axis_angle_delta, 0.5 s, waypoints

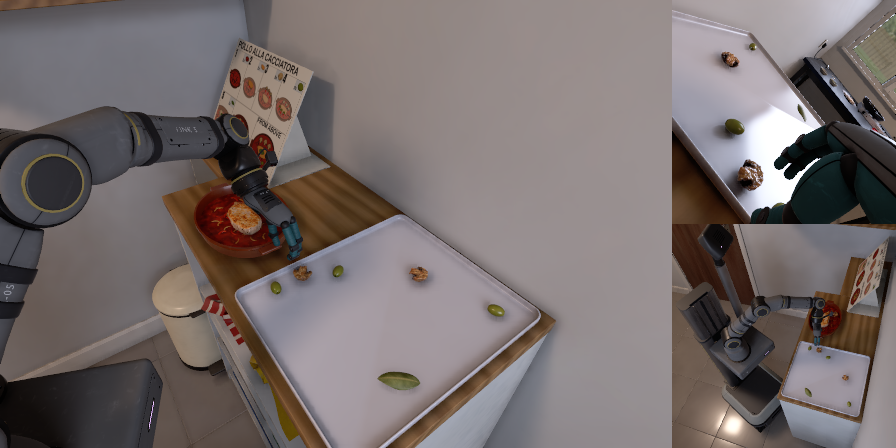R 402 327 68, 5 -8 -100, 52 -85 9, 39, tips 12 13 105, 18 65 106, 4 65 105. Base. Camera 395 -193 524, 15 77 -62, 98 -20 -1

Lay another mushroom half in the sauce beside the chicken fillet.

position: 0.4 -1.8 -0.2; rotation: 0.01 0.03 -1.00 13.0; gripper: 4.0; thumb: 0.0 0.0 0.0; index: 0.0 0.0 0.0; middle: 0.0 0.0 0.1
